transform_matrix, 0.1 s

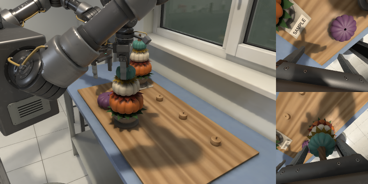R 407 -216 260, 0 0 -100, -79 -61 0, 94. L 506 56 144, 0 -1 -100, -98 -22 0, 110. Base. Camera -135 -777 583, 65 59 -47, 68 -74 2
right matrix: 0.613 -0.790 -0.005 0.407 -0.790 -0.613 0.000 -0.216 -0.003 0.004 -1.000 0.260; gripper: 0.094
left matrix: 0.216 -0.976 -0.001 0.506 -0.976 -0.216 -0.006 0.056 0.005 0.002 -1.000 0.144; gripper: 0.110
base: 0.000 0.000 0.000

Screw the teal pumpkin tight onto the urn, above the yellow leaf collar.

right matrix: 0.611 -0.792 -0.004 0.407 -0.792 -0.611 0.000 -0.216 -0.002 0.003 -1.000 0.286
left matrix: 0.216 -0.976 -0.001 0.505 -0.976 -0.216 -0.006 0.056 0.005 0.002 -1.000 0.144
